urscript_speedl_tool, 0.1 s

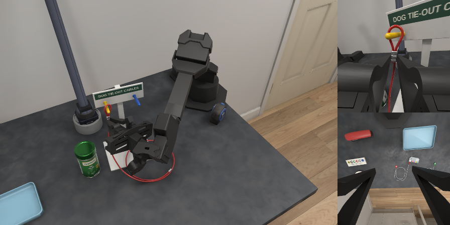R -547 454 245, -3 100 3, 86 1 51, 66. L -165 597 583, -73 11 67, 67 25 70, 10. Camera 774, 1 69 72, 100 -1 0

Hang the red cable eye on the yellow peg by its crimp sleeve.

speedl(in_tool([0.000, 0.000, 0.000, 0.00, 0.00, 0.00]), a=5) # right
rq_move(0) # right
speedl(in_tool([-0.004, 0.028, 0.059, 0.00, 0.00, 0.00]), a=5) # left
rq_move(255) # left
